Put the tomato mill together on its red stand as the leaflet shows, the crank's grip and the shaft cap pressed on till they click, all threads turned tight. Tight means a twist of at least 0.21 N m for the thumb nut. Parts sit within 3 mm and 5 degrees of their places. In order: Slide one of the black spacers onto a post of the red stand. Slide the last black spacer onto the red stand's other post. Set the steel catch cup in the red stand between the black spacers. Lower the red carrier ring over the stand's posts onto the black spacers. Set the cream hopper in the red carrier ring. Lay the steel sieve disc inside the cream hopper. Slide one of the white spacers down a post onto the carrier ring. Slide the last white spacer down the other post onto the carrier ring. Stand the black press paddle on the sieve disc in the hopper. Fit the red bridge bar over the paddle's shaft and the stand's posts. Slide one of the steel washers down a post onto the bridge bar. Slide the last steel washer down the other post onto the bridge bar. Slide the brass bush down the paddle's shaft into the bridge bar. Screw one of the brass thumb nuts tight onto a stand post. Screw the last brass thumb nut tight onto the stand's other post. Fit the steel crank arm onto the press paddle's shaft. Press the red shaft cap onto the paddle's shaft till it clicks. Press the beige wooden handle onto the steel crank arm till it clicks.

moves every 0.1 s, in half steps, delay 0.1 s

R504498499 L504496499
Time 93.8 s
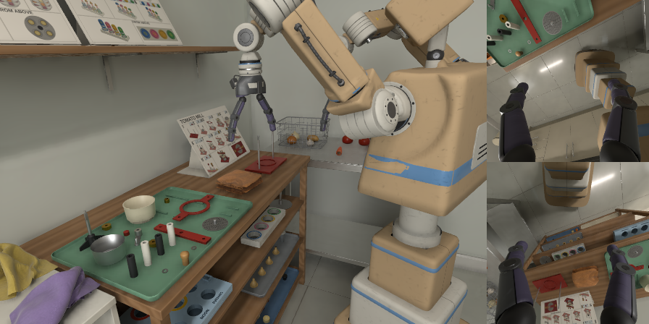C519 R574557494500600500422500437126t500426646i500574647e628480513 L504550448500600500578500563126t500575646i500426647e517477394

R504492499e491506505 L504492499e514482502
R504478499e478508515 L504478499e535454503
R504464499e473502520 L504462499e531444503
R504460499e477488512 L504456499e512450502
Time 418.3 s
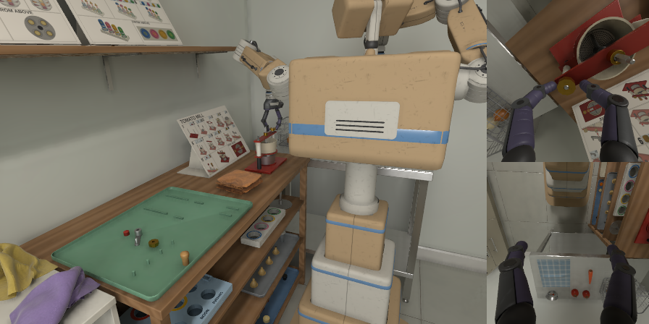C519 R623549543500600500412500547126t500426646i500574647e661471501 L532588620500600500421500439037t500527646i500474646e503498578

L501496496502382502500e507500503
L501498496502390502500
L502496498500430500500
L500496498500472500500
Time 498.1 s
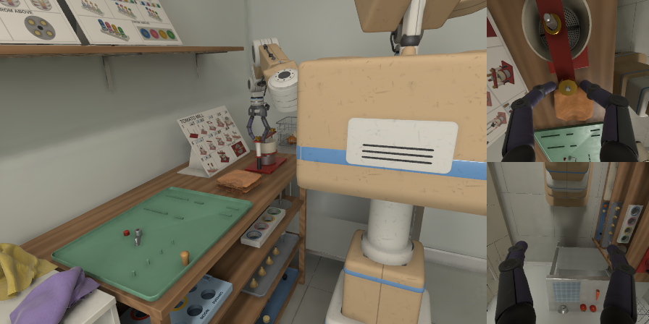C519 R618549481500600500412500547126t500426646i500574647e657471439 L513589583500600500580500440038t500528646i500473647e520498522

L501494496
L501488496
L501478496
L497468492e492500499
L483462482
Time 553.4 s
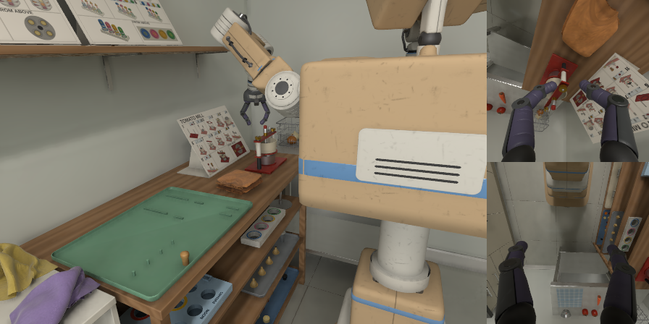C519 R615549458500600500412500547126t500426646i500574647e654471416 L507565553498595531400500496036t500527646i500474646e490483480

L414520440500534500500
L417522432500542502500
L424526425500546502500e439526432
L429528418498550502500
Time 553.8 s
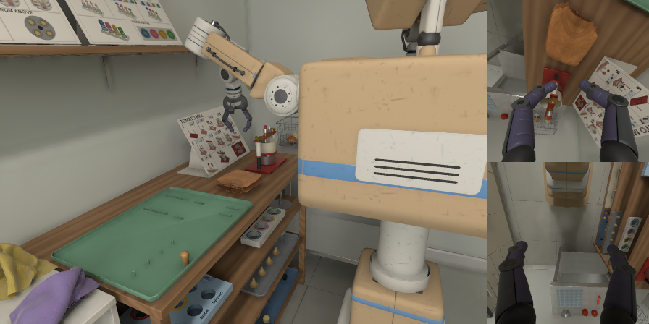C519 R615549458500600500412500547126t500426646i500574647e654471416 L490570542506595531402500518036t500527646i500474646e473490467

L434528413498552500500
L440528410498552500500
L441530406498552500500
L447528405498550502500
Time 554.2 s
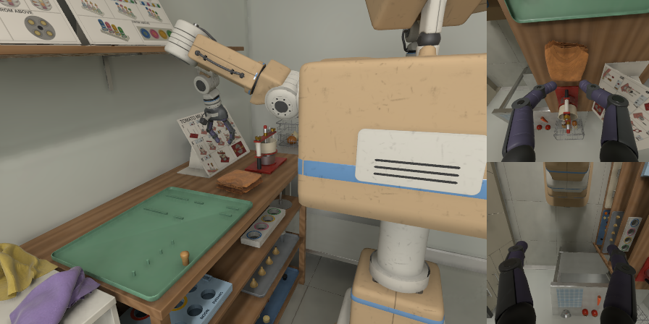C519 R615549458500600500412500547126t500426646i500574647e654471416 L476577525517595527415500553036t500527646i500474646e464491452

L453528402500552502500
L458528399500552500500
L462528397498552500500
L466528398498552500500
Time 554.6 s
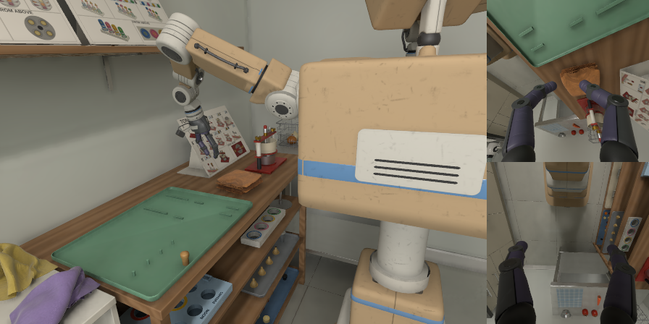C519 R615549458500600500412500547126t500426646i500574647e654472416 L466583505525595519440499580036t500527646i500474646e463489441

L472528397498552500500
L476528396500552500500
L477528392500552500500
L480526394500552500500
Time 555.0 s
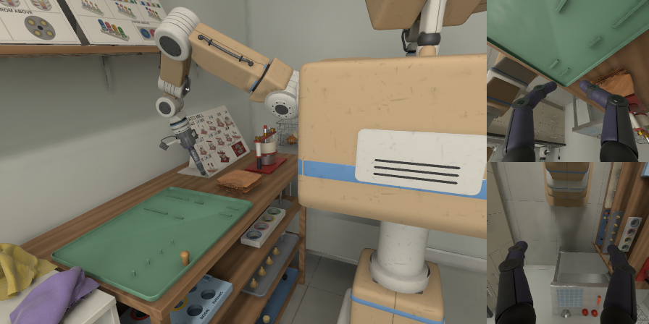C519 R615549458500600500412500547126t500426646i500574647e654472416 L459590483530595508474500597036t500527646i500474646e464487437

L484526393498552500500
L488526395498552502500
L492528392500554502500
L494526394500552500500
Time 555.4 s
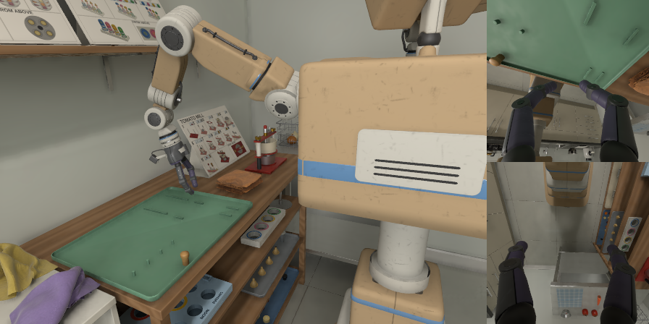C519 R615549458500600500412500547126t500426646i500574647e654472416 L455596461531595496512500599036t500527646i500474646e465485437

L496526393498548500500
L498526393498544500500
L503526398500536500500
L504526404500528500500
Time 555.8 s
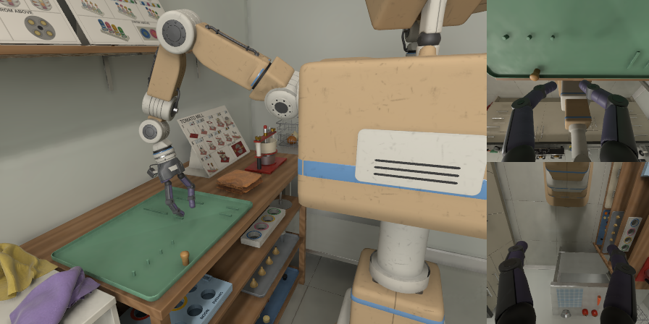C519 R615549458500600500412500547126t500426646i500574647e654472416 L454603438528595486545500589036t500527646i500474646e465485437

L505522416500520500500
L506518430498516502500
L506516446498512502500
L504512461500510500500
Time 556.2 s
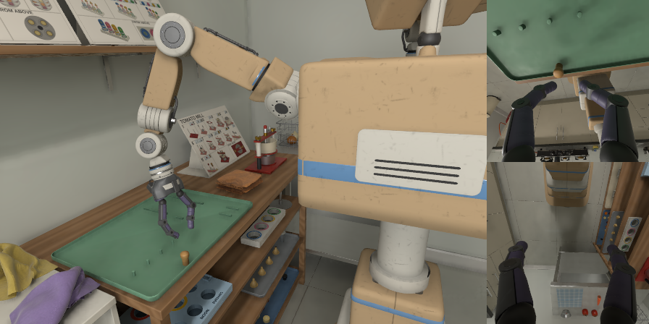C519 R615549458500600500412500547126t500426646i500574647e654472416 L454608421525595482559500580036t500527646i500474646e463488435

L503508479500506500500
L502504490
hold
hold
